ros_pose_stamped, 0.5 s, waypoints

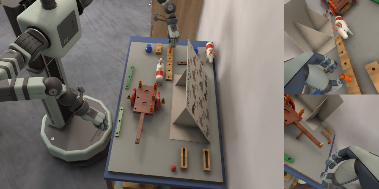R 469 -333 184, 8 0 -100, 99 8 8, 18, tips 13 24 105, 19 55 106, 5 54 106, -9 33 55. L 532 373 96, -1 1 -100, -65 76 1, 26, tips 12 -20 105, 20 -59 106, 5 -59 106, -8 -34 55. Base. Camera 859 -834 1171, -24 58 -78, 92 40 2
right_pose: {position: {x: 0.4689, y: -0.3328, z: 0.1845}, orientation: {x: 0.676, y: 0.736, z: 0.029, w: 0.030}}
right_gripper: {position: 0.0178}
right_thumb: {thumb_x: 0.0126, thumb_y: 0.0242, thumb_z: 0.1047}
right_index: {index_x: 0.0194, index_y: 0.0548, index_z: 0.1056}
right_middle: {middle_x: 0.0049, middle_y: 0.0542, middle_z: 0.1057}
right_ring: {ring_x: -0.0085, ring_y: 0.0335, ring_z: 0.0554}
left_pose: {position: {x: 0.5325, y: 0.3735, z: 0.0956}, orientation: {x: 0.346, y: -0.938, z: -0.004, w: 0.002}}
left_gripper: {position: 0.0263}
left_thumb: {thumb_x: 0.0124, thumb_y: -0.0199, thumb_z: 0.1049}
left_index: {index_x: 0.0203, index_y: -0.0588, index_z: 0.1055}
left_middle: {middle_x: 0.0049, middle_y: -0.0588, middle_z: 0.1058}
left_ring: {ring_x: -0.0082, ring_y: -0.0336, ring_z: 0.0550}
base: {forward: 0.0000, left: 0.0000, turn_left: 0.000}

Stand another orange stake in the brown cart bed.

right_pose: {position: {x: 0.4688, y: -0.3329, z: 0.1845}, orientation: {x: 0.676, y: 0.736, z: 0.030, w: 0.030}}
right_gripper: {position: 0.0182}
right_thumb: {thumb_x: 0.0128, thumb_y: 0.0242, thumb_z: 0.1047}
right_index: {index_x: 0.0193, index_y: 0.0549, index_z: 0.1056}
right_middle: {middle_x: 0.0041, middle_y: 0.0534, middle_z: 0.1058}
right_ring: {ring_x: -0.0086, ring_y: 0.0335, ring_z: 0.0555}
left_pose: {position: {x: 0.5331, y: 0.3730, z: 0.0508}, orientation: {x: 0.350, y: -0.937, z: 0.000, w: 0.002}}
left_gripper: {position: 0.0264}
left_thumb: {thumb_x: 0.0125, thumb_y: -0.0198, thumb_z: 0.1049}
left_middle: {middle_x: 0.0049, middle_y: -0.0589, middle_z: 0.1058}
left_ring: {ring_x: -0.0082, ring_y: -0.0335, ring_z: 0.0551}
base: {forward: 0.0000, left: -0.0001, turn_left: 0.000}
